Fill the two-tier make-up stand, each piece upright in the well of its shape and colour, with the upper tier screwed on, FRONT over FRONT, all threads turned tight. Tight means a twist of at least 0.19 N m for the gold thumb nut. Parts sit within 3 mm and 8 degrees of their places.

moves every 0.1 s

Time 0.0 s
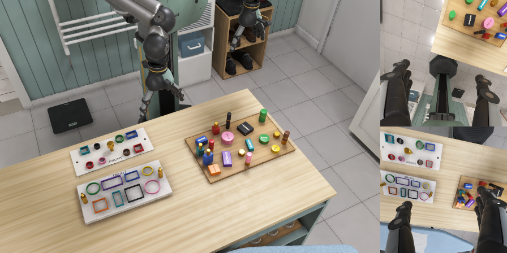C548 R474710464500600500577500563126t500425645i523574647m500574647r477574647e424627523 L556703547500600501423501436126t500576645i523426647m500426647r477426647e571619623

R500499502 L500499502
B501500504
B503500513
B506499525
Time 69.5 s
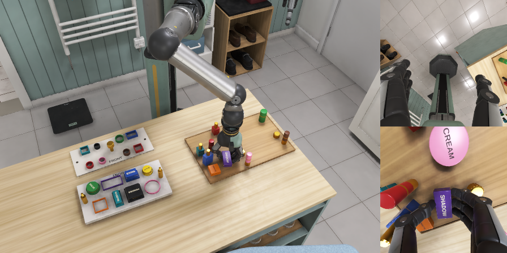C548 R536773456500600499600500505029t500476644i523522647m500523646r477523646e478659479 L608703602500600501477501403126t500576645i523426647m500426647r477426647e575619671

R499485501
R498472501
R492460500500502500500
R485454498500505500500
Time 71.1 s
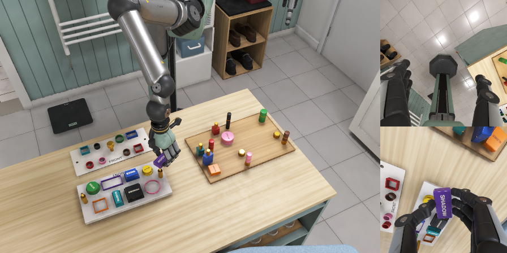C548 R473753439502600495578495438029t500476645i523522647m500523646r477523646e446640503 L608703602500600501477501403126t500576645i523426647m500426647r477426647e575619671

R450504488499516500500
R449504487499516500500
R449504487498516500500
R450504488498516500500
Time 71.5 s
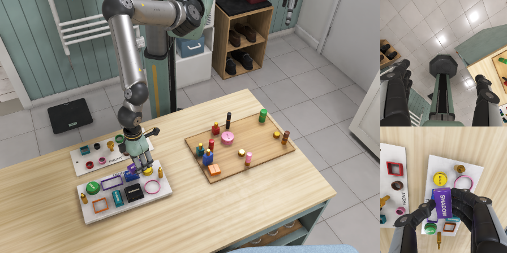C548 R450755432501600493560494420029t500476645i523522647m500523646r477523646e441644504 L608703602500600501477501403126t500576645i523426647m500426647r477426647e575619671

R451504488499516500500
R451506488499516500500
R459513490498514500500
R470521493499510501500
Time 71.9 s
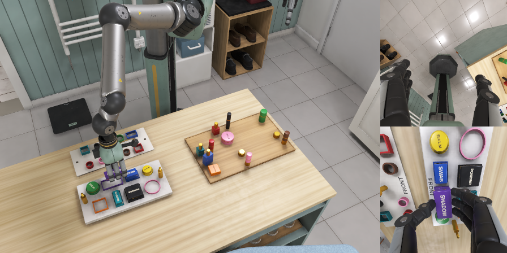C548 R431760427500600492541492409029t500476645i523522647m500523646r477523646e438651503 L608703602500600501477501403126t500576645i523426647m500426647r477426647e575619671

R484521497499505501500
R494517499
R498509501
R500503502500500500500
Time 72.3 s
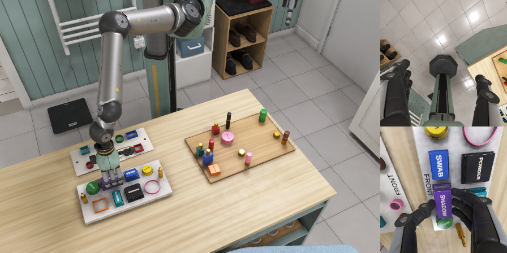C548 R428767426499600491538492408029t500476645i523522647m500523646r477523646e437656500 L609703602500600501477501403126t500576645i523426647m500426647r477426647e575619671

hold
hold
hold
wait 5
R499499501499500500500
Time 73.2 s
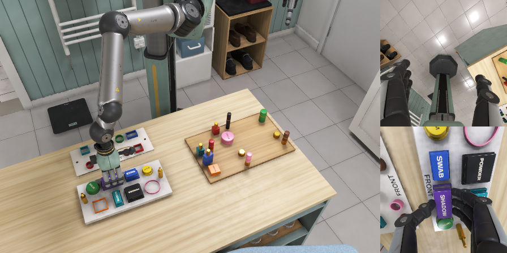C548 R428767426499600491538493408029t500476645i523522647m500523646r477523646e437657500 L608703602500600501477501403126t500576645i523426647m500426647r477426647e575619671

R499500500498501500500
R499501500
R499501501
R499502501
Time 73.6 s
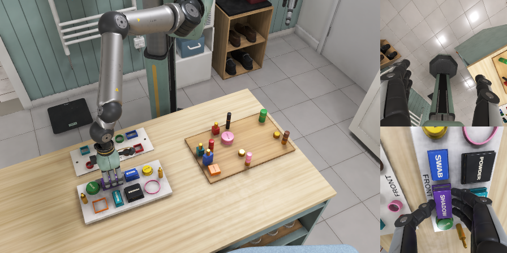C548 R428767426499599490537491408029t500476645i523522647m500523646r477523646e436657501 L608703602500600501477501403126t500576645i523426647m500426647r477426647e575619671

R499503501
R500502502
R500500503
R500500503
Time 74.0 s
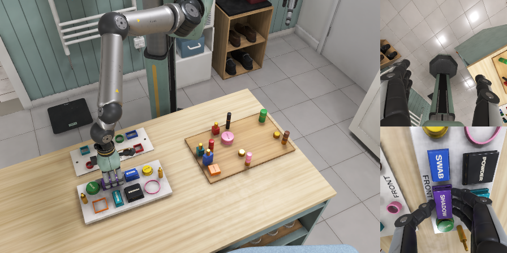C548 R428769426498599490537491408029t500476645i523522647m500523646r477523646e436658501 L608703602500600501477501403126t500576645i523426647m500426647r477426647e575619671

R500501502
R500501502
hold
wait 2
R499500501t500506498i500496499m500496499r500496499
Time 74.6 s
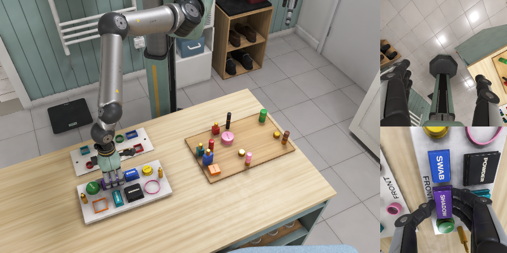C548 R428769426499599490537491408029t500476645i523522647m500523646r477523646e436658501 L608703602500600501477501403126t500576645i523426647m500426647r477426647e575619671

Rt500501500i500499500m500499500r500499500
Rt500499500i500501500m500501500r500501500
hold
Rt500499500i500501500m500501500r500501500
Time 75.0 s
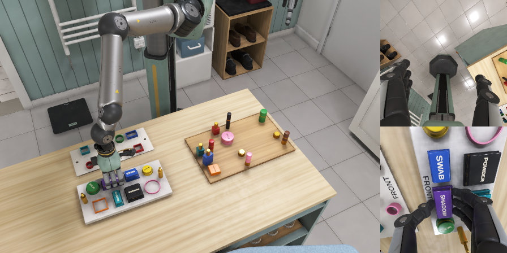C548 R428770426499599490537491408032t500474645i523524647m500524647r477524647e436658501 L608703602500600501477501403126t500576645i523426647m500426647r477426647e575619671

Rt500499500i500501500m500501500r500501500
Rt500495500i500505500m500505500r500505500
Rt500492500i500509500m500508500r500508500
Rt500490500i500510500m500509500r500509500
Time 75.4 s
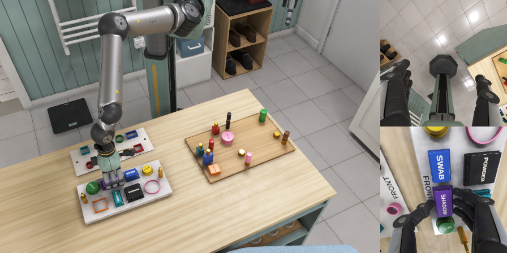C548 R428770426499599490537491408040t500471645i523528647m500528647r477528647e436658501 L608703602500600501477501403126t500576645i523426647m500426647r477426647e575619671

Rt500493500m500507500
hold
hold
R500492502
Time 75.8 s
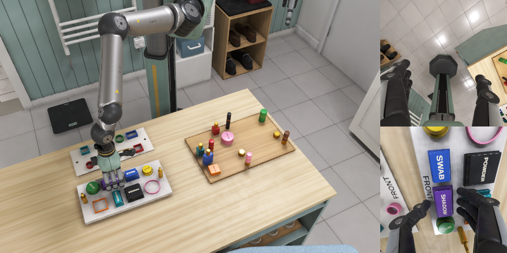C548 R428770426499599490537491408052t500464645i523535647m500534647r477534647e436658501 L608703602500600501477501403126t500576645i523426647m500426647r477426647e575619671

R500480502
R507470505500498501500
R520468512500494501500
R533474518501490500500
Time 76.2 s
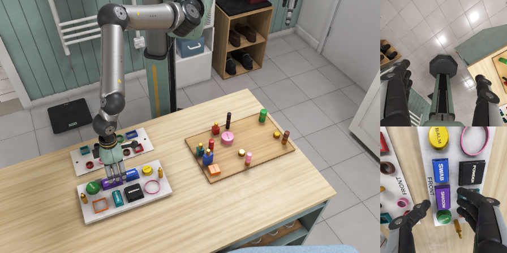C548 R432759429498599490541491409053t500464645i523535647m500535647r477534647e436650505 L608703602500600501477501403126t500576645i523426647m500426647r477426647e575619671

R541486522502488499500e505480509
R546496523502487499500
R547500523501487500500
R547500524501486500500
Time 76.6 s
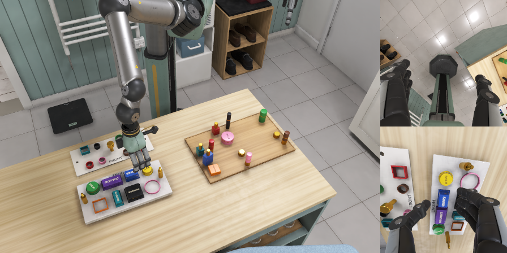C548 R453756438500600491558493419053t500464645i523535647m500535647r477534647e438643508 L609703602500600501477501403126t500576645i523426647m500426647r477426647e575619671

R545499524502486500500
R546498525502487500500
R547499524501487500500
R548499524501486500500
